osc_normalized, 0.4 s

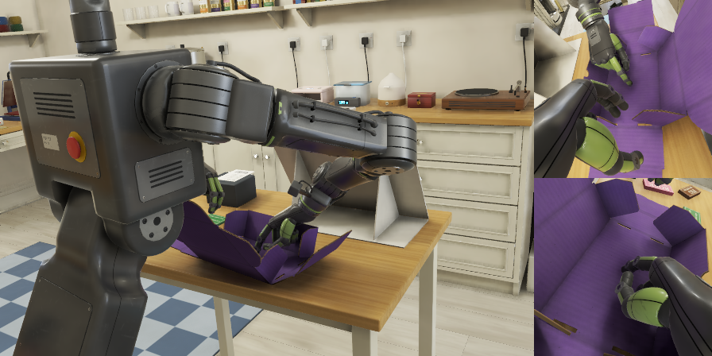R 370 -44 810, -34 -5 -94, -1 100 -5, 0, tips 33 78 94, 29 110 121, 5 40 64, -10 37 58, -22 37 54. L 327 174 913, -30 -9 -95, -41 91 4, 57, tips 15 -11 125, 23 -85 126, 6 -82 125, -10 -40 66, -22 -39 60. Base. Camera -434 -757 1335, 71 64 -29, 65 -75 -8

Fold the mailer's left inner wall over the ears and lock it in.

[0.000, 0.000, 0.000, 0.000, 0.000, 0.000, 1.00, 0.000, 0.000, 0.000, 0.000, 0.000, 0.000, 0.000, 0.000, 0.000, 0.000, 0.000, 0.000, 0.000, 0.000, 0.000, 0.014, -0.079, -0.013, 0.072, -0.180, -0.150, 0.07, 0.000, -0.035, 0.000, 0.000, 0.042, 0.000, 0.000, 0.035, 0.000, 0.000, 0.000, 0.000, 0.000, 0.000, 0.000, 0.000, 0.000, 0.000]
